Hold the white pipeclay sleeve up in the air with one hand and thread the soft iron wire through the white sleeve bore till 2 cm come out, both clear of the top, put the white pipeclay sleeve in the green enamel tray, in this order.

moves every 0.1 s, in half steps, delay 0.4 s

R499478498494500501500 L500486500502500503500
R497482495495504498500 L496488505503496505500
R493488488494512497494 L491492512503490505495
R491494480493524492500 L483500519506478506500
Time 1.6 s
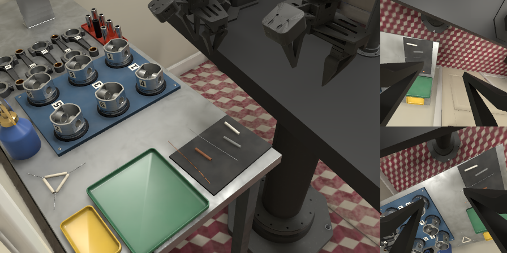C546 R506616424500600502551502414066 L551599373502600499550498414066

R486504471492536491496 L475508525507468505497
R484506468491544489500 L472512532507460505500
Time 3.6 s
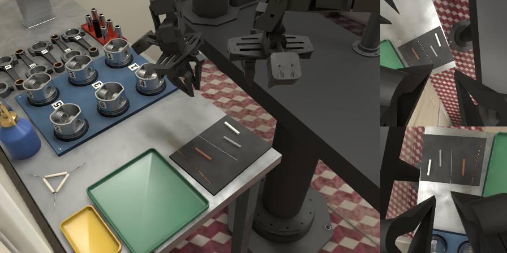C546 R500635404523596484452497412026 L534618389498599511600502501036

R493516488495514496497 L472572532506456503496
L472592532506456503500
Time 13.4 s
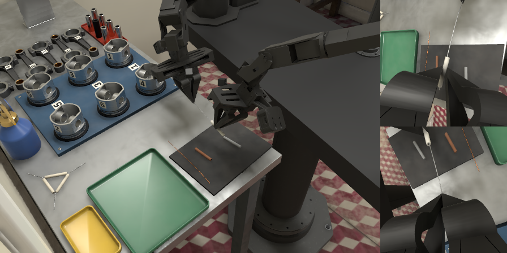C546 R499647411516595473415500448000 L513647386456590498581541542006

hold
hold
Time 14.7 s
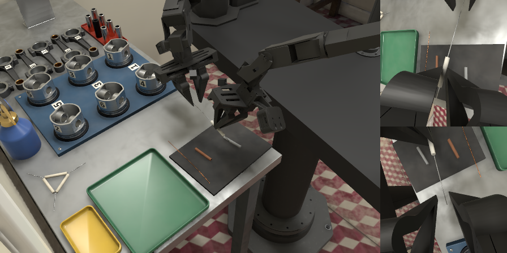C546 R501644410516595475415501448020 L513647386456590498581541542006

R451438580 L416488405507498489500
R460444567 L413488400509498488500
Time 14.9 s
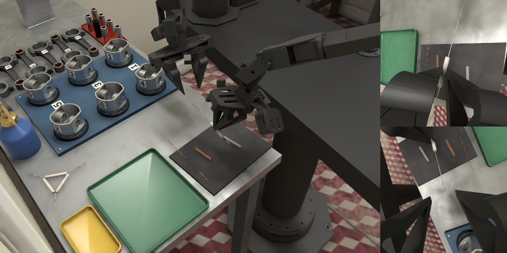C546 R497637414516595473415500448041 L512648385458591498583539541006

R472452548494500501500 L414494402507498489500
R481458531494500501503 L419500406508498491500
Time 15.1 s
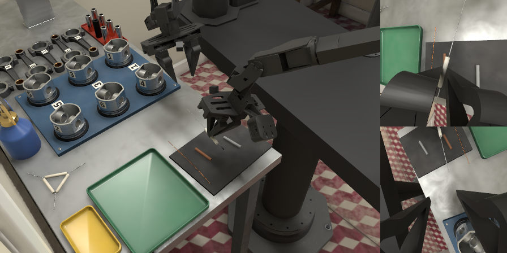C546 R493634421516595473414500448044 L508648380461592499584536541006

R489464518 L428510421
R493468508 L439518438
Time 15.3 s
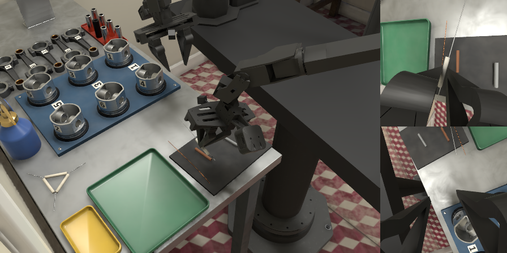C546 R489631428516595473414500449044 L502649373465594500586532541006

L454516459502500503500
L467510478
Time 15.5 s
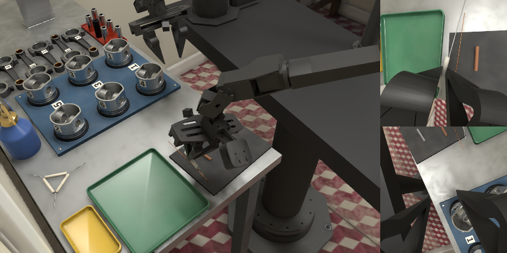C546 R486629433516595473414500449044 L496650365470595502587527542006

L475496489
hold
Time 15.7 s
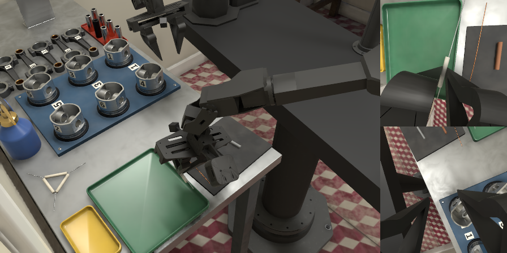C546 R485628434516595474414500449047 L491652358474596503588523543006

hold
hold
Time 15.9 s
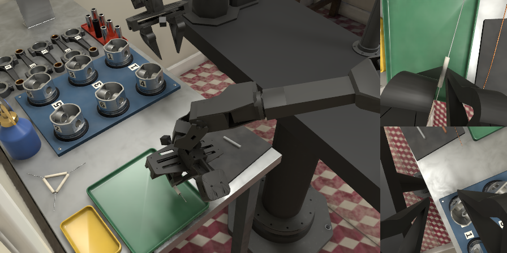C546 R485628435516595474414500449047 L488656354474597503588522543006

R492480477487500498497 L488450502500500509500
R484490452481500495500 L491428512500500512500
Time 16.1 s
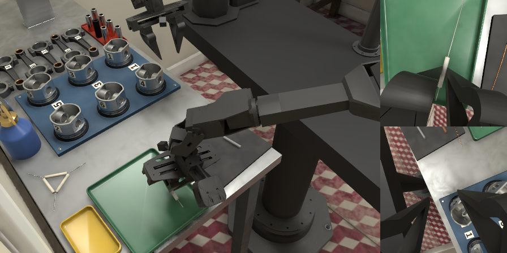C546 R485628435516595474414500449047 L487658353475597504588521543006

R476504417473500490500 L497416523500502509500
R470518391469500486491 L505406536
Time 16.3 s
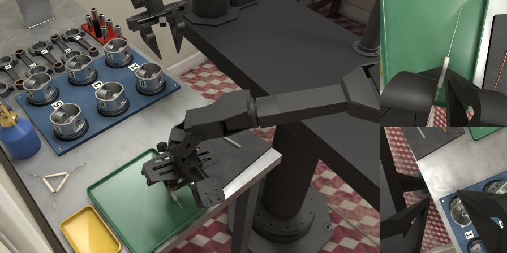C546 R485628435516595474414500449047 L486658353475597504588521543006

R469522373465498483500 L511412551
R469522364462498482496 L514424561
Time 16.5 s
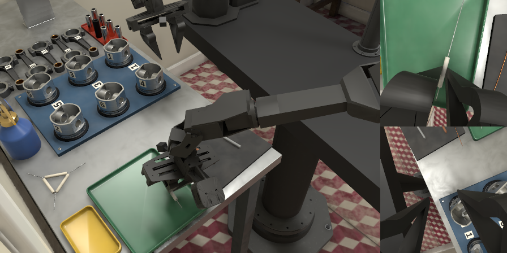C546 R485628435516595473414501449047 L486659353475597504588521543006

R469522361462500482500 L519436565
R472524366462500482496 L520440564
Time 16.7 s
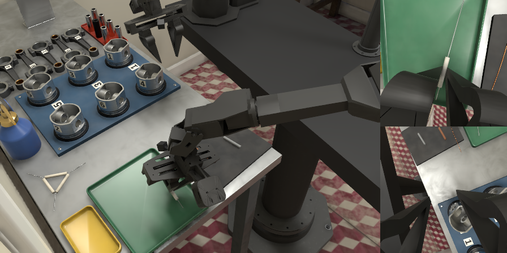C546 R484629430519593469415500448044 L487657354476597503588521543006

R488524385469500486500 L518442556
R503522408476498491500 L514444549
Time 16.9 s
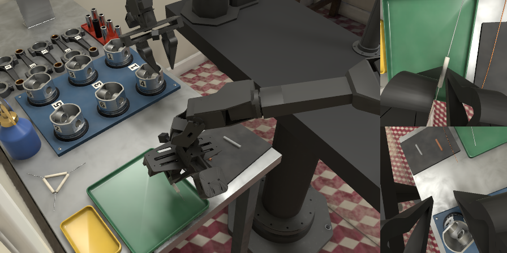C546 R482633421524589462415500447035 L488653356475597504588521543006

R513512433 L510448538
R518502451 L505450529
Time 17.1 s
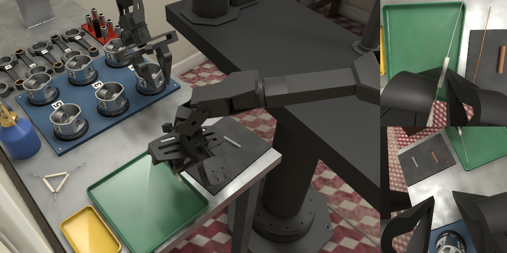C546 R481636411529584455415500447031 L490651361475597504588521542006

R518490467491498500500
hold
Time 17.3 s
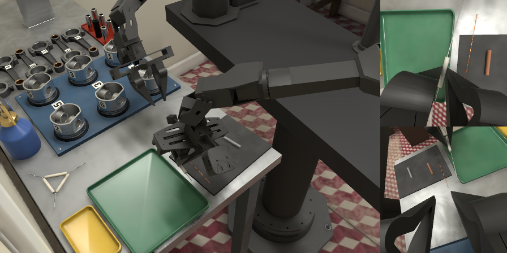C546 R479641402533579449416500446027 L492650365475597504588521542006

R503476485 L493462504
L493468499502498508500
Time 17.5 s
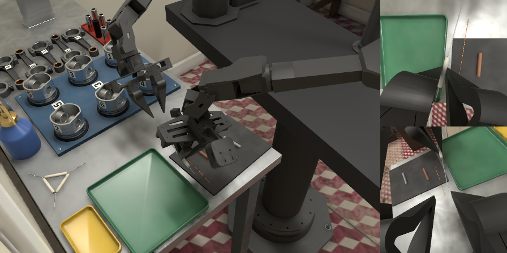C546 R479644397534577446415500447027 L494649368475597504588521542006

hold
L493468499501498506500
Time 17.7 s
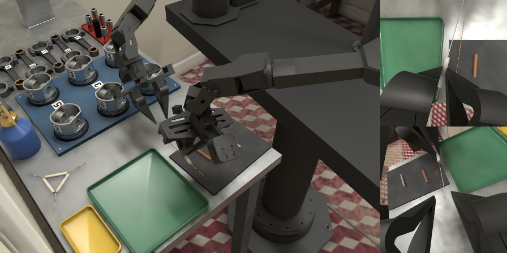C546 R481646394535576446416500446027 L494649370475597504588521542006

hold
hold
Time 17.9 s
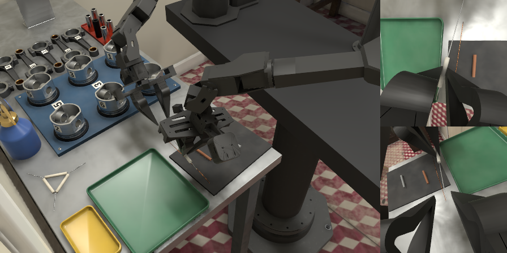C546 R481646394535576446416500446027 L494649370475597504588521542006

R504486482494500501494
R509496476494500501491
R513502474
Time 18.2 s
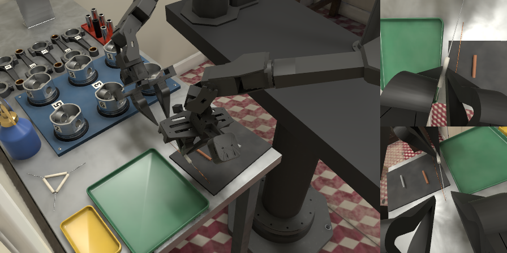C546 R481646394535576446416500446027 L494649370475597504588521542006

R515498473
R511490475
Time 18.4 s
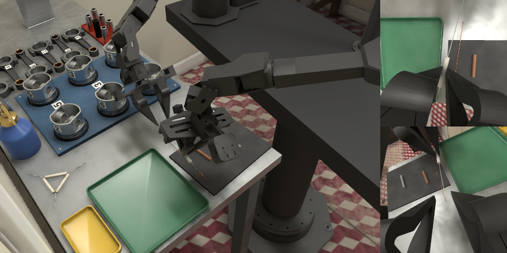C546 R481646394535576446416500446027 L494649370476597504588521542006

R506484478
hold
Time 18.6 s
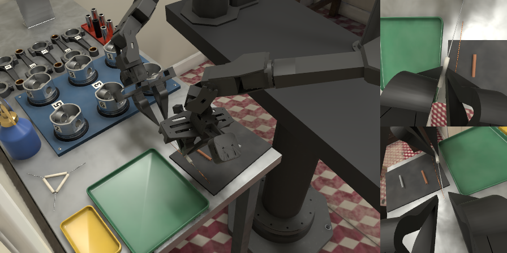C546 R481648393535576446416500446018 L495649370476597504588521542006

hold
hold
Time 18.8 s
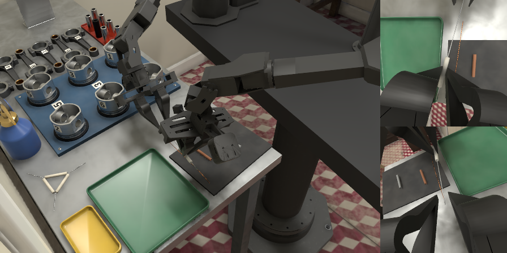C546 R482650392535576446416500446018 L495649370476597504588521542006

R502474487496500500482
hold
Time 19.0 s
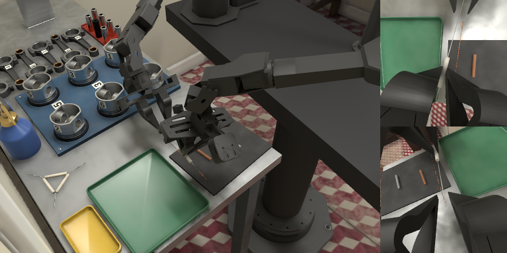C546 R483651391535576446416500446018 L495649370476597503588521542006

hold
R500474488494500501500
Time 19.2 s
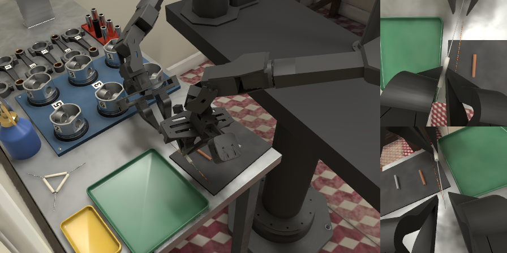C546 R483651391535576446416500446018 L495649370476597503588521542006

R502474487
R504474486
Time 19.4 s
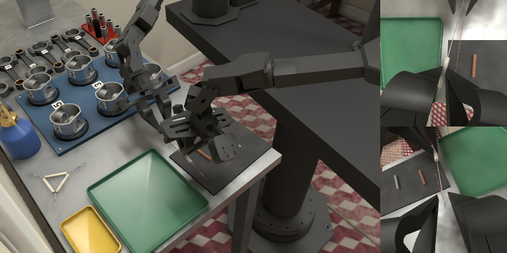C546 R483651391535576446416500446003 L494649370476597503588521542006

R505474485
R507474484
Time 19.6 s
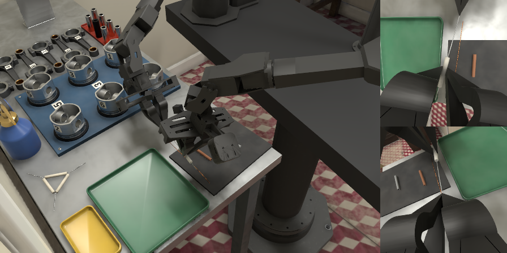C546 R483651391536576446416501446000 L495649370476597503588521542006

R508472482
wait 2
R505474488497498502500
hold
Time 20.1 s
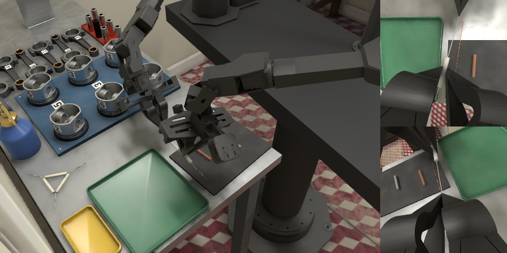C546 R483652391535576446416501446000 L494649370476597503588521542006

hold
R505474488494500501500
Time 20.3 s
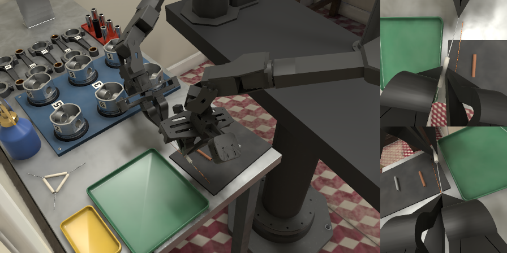C546 R483651390535576446416501446000 L494649370476597503588521542006

hold
hold
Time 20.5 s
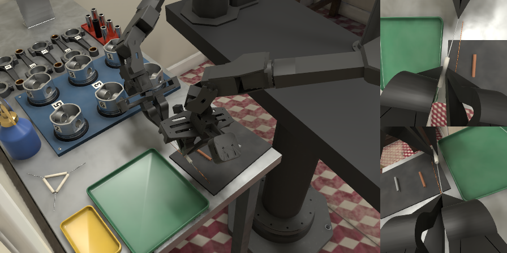C546 R483651390536576446416501446000 L494649370476597503588521542006

hold
R506476490496500500526
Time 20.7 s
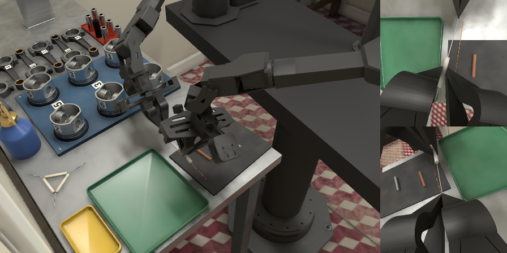C546 R483651390536577447416501445000 L494649370476597503588521542006

R503470494494500501518
R495446503
R486418520492500502518 L490468499
R484392544 L484476493
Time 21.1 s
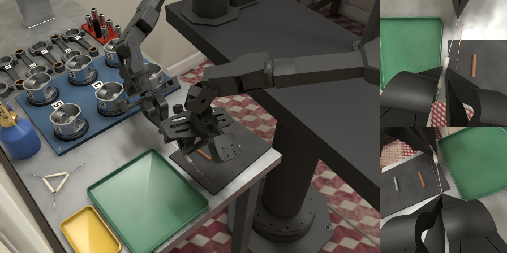C546 R483651390535576446416500446000 L494649370476597503588521542006

R481372568489502504518 L480484486
R489382589 L475488475
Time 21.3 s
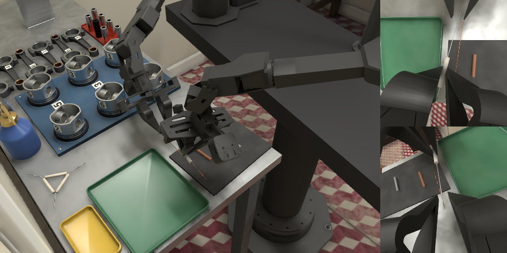C546 R483651390535576446416500446018 L494649370476597503588521542006

R501400603489502501504 L468492463
R509418596 L466490453
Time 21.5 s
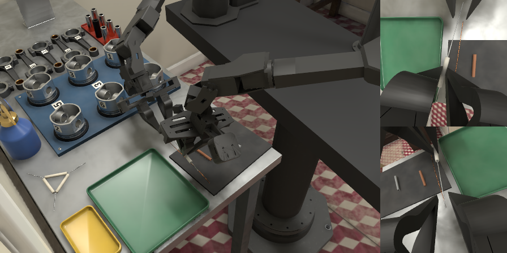C546 R484651391536577447416502445023 L494649370476597503588521542006

R511432581 L465488446
R509442560492502502500 L464488445
